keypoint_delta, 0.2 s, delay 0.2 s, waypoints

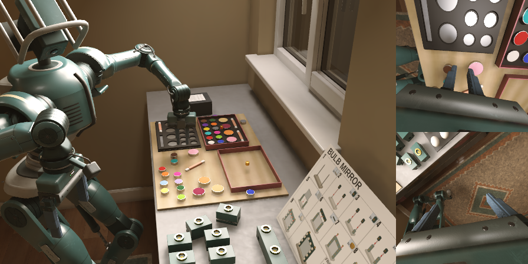R -293 559 681, 0 100 0, -21 0 -98, 110. L -88 809 1420, -1 100 -4, 100 1 -3, 25. Base. Camera 878, -2 48 88, 100 3 0

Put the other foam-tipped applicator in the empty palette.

R500500500500500500500500500 L523500465492500477496500503 B500500500
